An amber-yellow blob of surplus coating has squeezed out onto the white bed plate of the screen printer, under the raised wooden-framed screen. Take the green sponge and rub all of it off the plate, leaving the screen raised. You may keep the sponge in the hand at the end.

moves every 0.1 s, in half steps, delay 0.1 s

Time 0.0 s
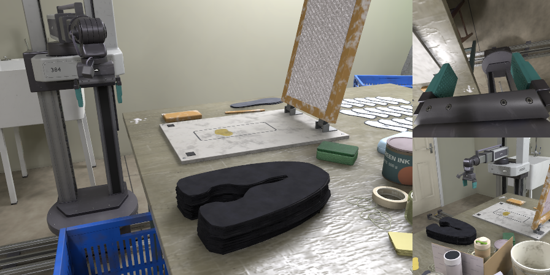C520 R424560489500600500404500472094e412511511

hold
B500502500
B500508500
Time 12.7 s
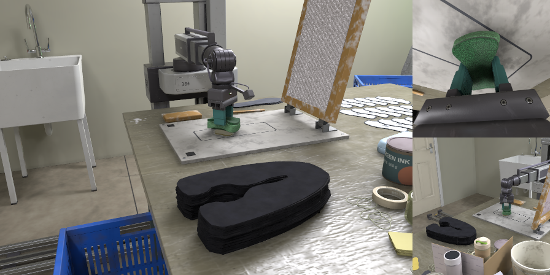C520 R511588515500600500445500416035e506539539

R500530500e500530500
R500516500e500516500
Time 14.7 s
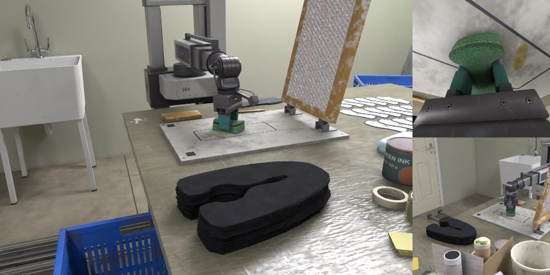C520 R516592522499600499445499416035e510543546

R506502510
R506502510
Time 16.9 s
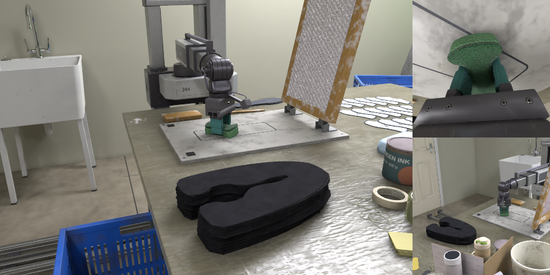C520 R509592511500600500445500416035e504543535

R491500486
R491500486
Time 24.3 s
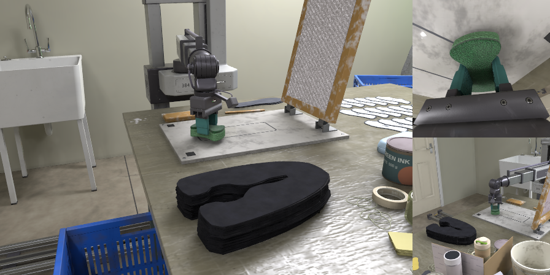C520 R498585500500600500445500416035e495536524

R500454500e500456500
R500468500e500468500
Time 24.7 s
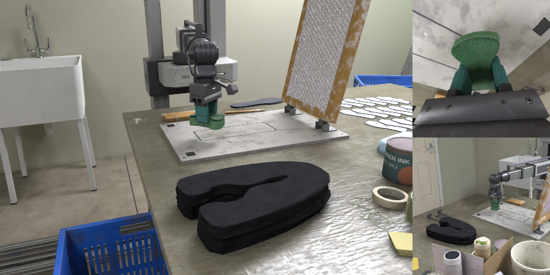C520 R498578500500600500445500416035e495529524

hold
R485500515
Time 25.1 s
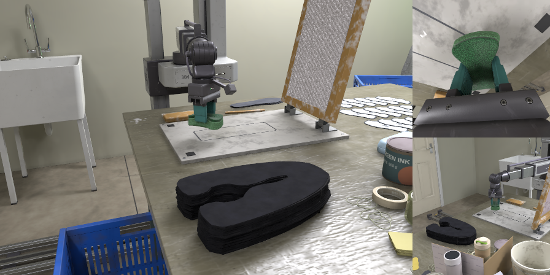C520 R495578503500600500445500416035e492529528

R438500557
R437500561
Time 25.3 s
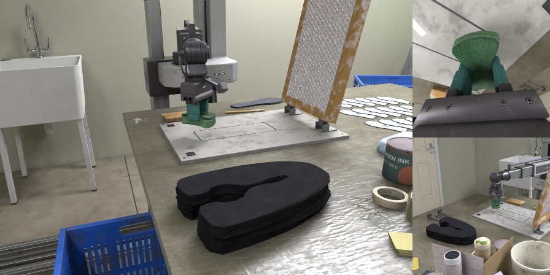C520 R488578509500600500445500416035e487529534

R439500559
R448500548
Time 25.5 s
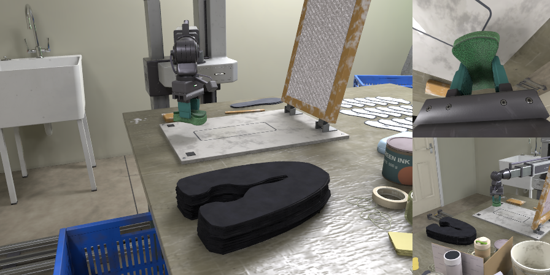C520 R482578515500600500445500416035e481529540

R461500534
R481500517
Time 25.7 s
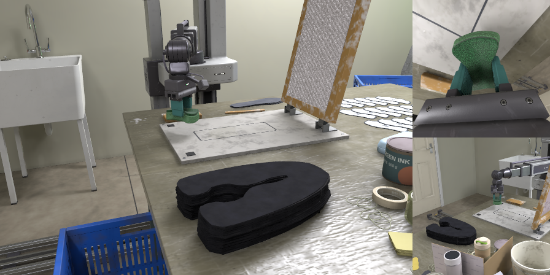C520 R477578519500600500445500416035e478529544

hold
R500500500
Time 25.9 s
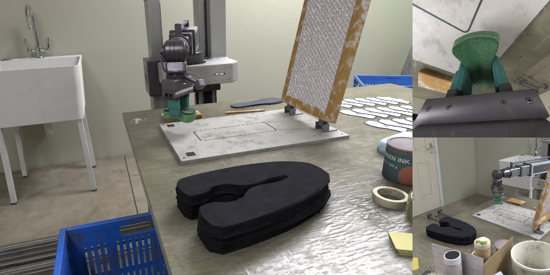C520 R476578520500600500445500416035e477529545

hold
hold
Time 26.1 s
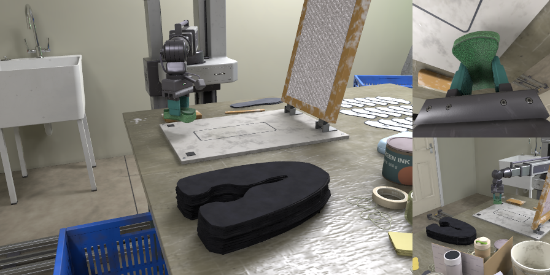C520 R476578520500600500445500416035e477529545

hold
hold
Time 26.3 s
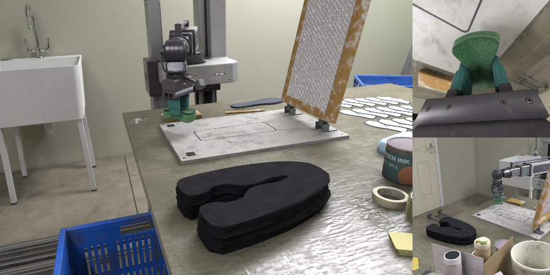C520 R476578520500600500445500416035e477529545

hold
hold
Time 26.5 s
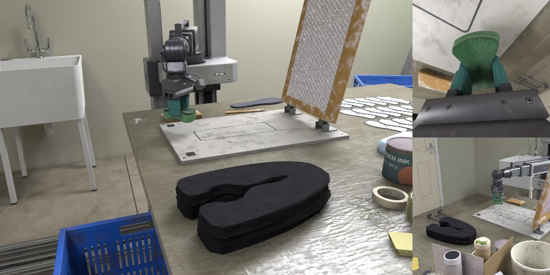C520 R476578520500600500445500416035e477529545

hold
hold
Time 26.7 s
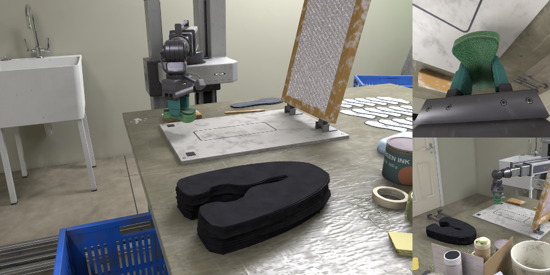C520 R476578520500600500445500416035e477529545

hold
hold
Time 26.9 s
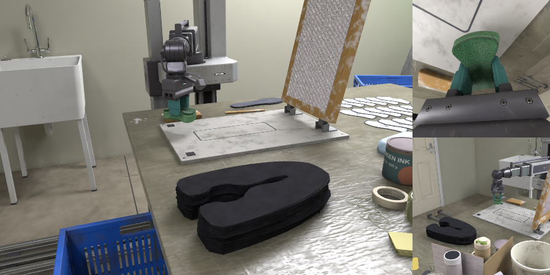C520 R476578520500600500445500416035e477529545

hold
hold
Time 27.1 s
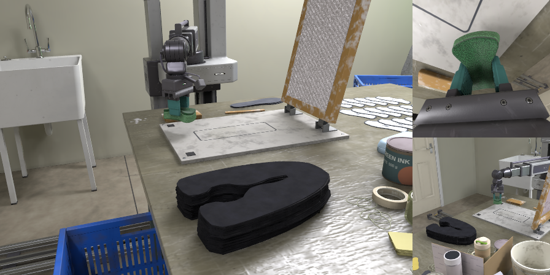C520 R476578520500600500445500416035e477529545

hold
hold
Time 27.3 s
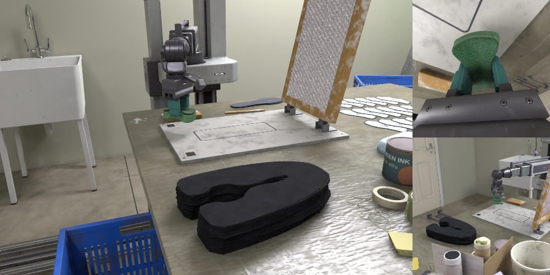C520 R476578520500600500445500416035e477529545

done
